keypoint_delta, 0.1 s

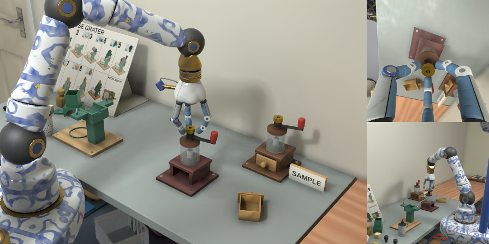R 18 678 1225, 0 100 0, 79 0 62, 36, tips 0 -26 146, 22 13 147, -22 13 147. Base. Camera 1708, 0 47 88, 100 0 0

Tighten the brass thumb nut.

R500500500521501489479500512t500501500i500500500m500500500
